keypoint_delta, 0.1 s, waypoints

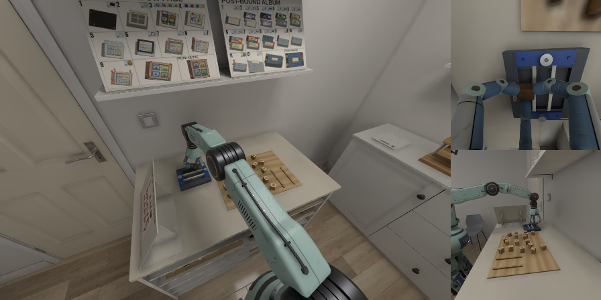R -178 662 628, -3 100 2, -17 1 -99, 25, tips 0 -20 132, 18 10 132, -18 10 132. Base. Camera 722, 0 65 76, 100 0 0

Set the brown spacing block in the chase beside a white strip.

R497508500494500486502500514t500506496i490495493m510495494 B500500500
